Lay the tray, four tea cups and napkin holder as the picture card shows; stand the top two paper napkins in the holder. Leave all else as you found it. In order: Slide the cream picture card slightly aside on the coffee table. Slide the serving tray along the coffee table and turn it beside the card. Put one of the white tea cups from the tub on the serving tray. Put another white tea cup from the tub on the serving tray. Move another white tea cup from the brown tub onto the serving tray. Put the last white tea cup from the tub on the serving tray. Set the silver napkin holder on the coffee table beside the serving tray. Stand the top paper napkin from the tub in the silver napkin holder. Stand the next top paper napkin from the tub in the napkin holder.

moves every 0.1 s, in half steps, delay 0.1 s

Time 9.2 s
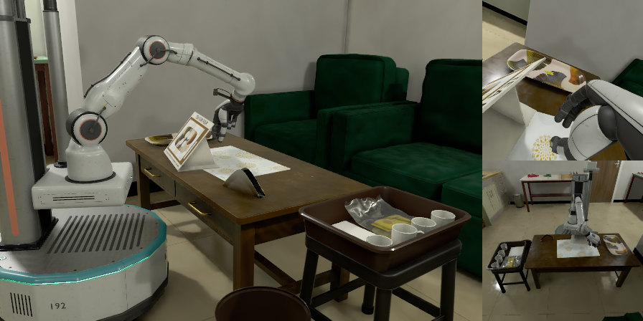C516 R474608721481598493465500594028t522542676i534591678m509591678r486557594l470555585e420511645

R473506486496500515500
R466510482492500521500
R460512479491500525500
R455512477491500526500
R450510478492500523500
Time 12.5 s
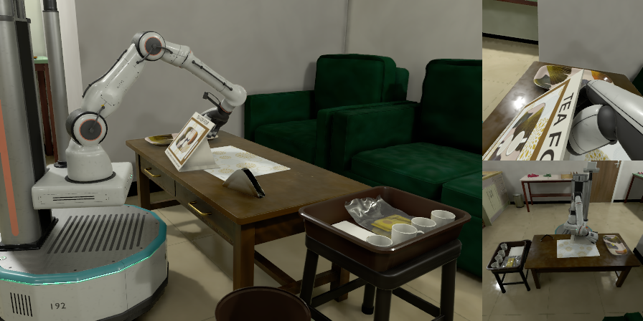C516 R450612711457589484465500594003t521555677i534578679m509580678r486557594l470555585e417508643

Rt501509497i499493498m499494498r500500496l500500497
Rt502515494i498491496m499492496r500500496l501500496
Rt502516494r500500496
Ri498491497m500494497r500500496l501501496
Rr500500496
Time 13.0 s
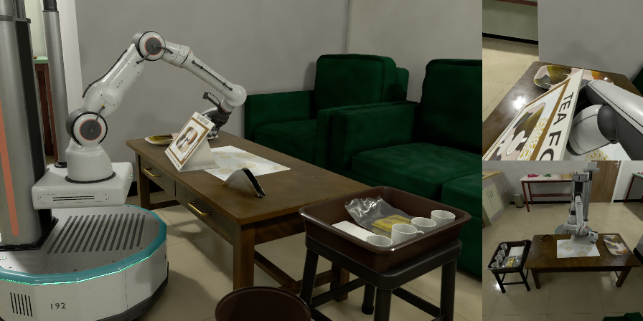C516 R450612711457589484465500594000t521557676i533576678m509577677r486557589l470556581e417508643

Rr500501496l500501497
Rr500501496l500501497
hold
Rt501515495r499501496l500501497
R497496497
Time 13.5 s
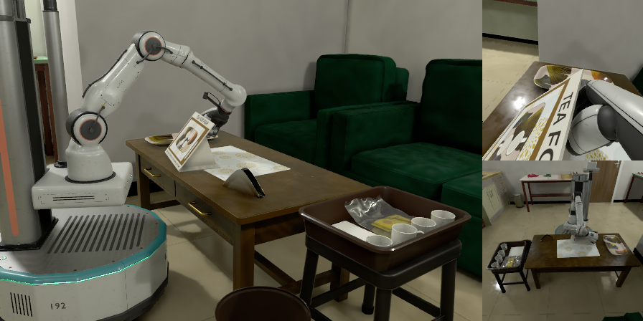C516 R450612711457589485466500594000t521557676i534576678m509576677r486558583l470558575e417508643

R488492497500494500500
R476488496500490500500r500502498l500501498
R470490496500488500500
R468494495500488500500
R468498495500486500500r499502499
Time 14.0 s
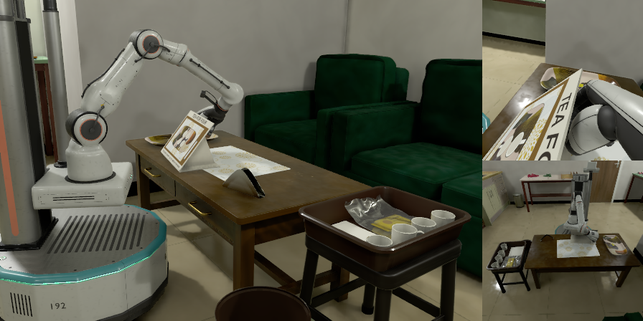C516 R445611710458589482459500591000t521557676i534576678m509576677r486560580l469559572e415507643

R470498496500486500500
R470496496500488500500
R468498495499488502500
R472504494499488502500
R476508496500490500500
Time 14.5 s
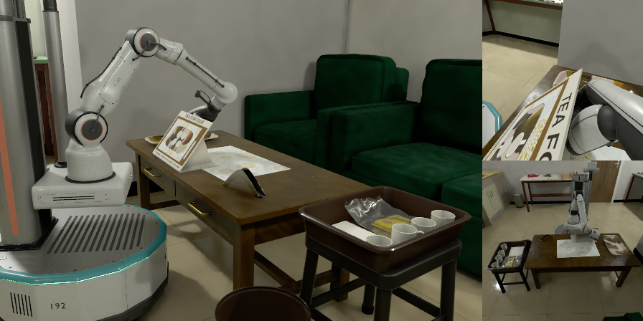C516 R437611709461589477448500585000t521557676i534576678m509576677r485561579l469559572e412505644

R484504498
hold
hold
hold
R499498496500502500500t502519493i498490496m499492497
R500498492500506500500t502520493i498489496
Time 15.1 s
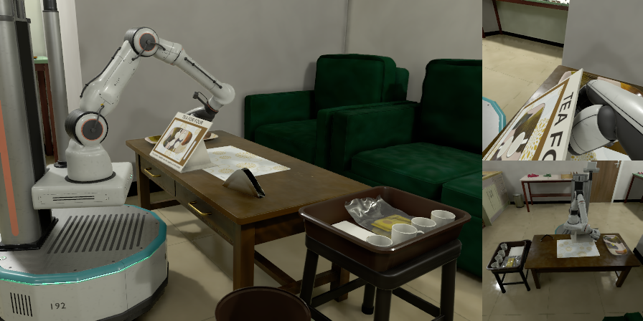C516 R435612708461589475445500584000t521557676i534576678m509577677r485561579l469559572e411505645

R498498491500506500500
R498498491500506500500m499491496
hold
hold
hold
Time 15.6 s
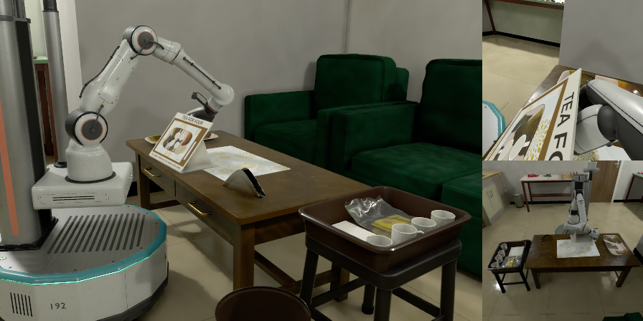C516 R434612707460589477450500586000t521557676i534575678m508577677r485561579l469559572e410503643

R498500499t501510497i498495498m500495498
Rt500501500i500499500m500499500
Rt500499500i500501500m500501500
Rt500499500i500502500m500502500
Rt500499500i500503500m500503500
Rt500498500i500503500m500503500
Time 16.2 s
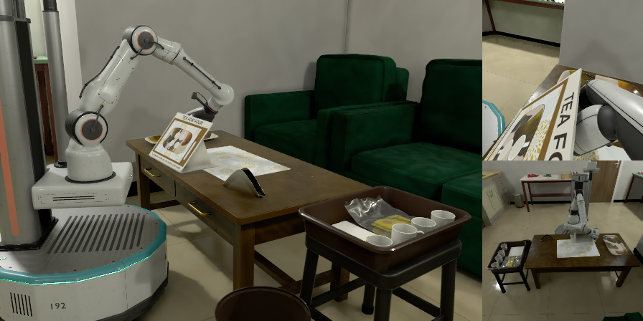C516 R434612707460589477449500586002t521554677i534577678m508578678r485561579l469559572e410503643

Rt500491500i500510500m500508500r500498505l501498505
Rt501488500i500513500m500511500
Rr500498510l501498508
Rr500498507l501499506
Rr500500505l500500504
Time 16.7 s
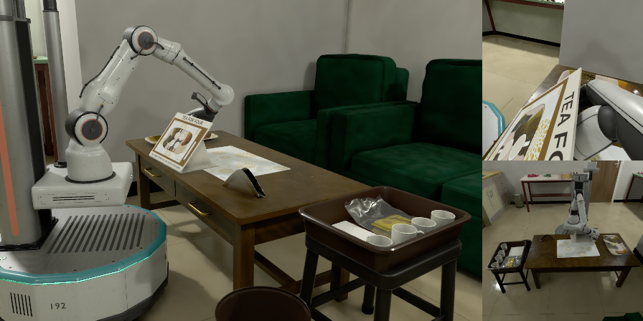C516 R434612707460589477449500586027t521543677i534590678m508591678r486558588l469556579e410504643

Rr500500503l500500502
Rr500500503l501500502
hold
R509494505501500498500r500499502l501499502
R529488516504500495500
R543482524507500491500
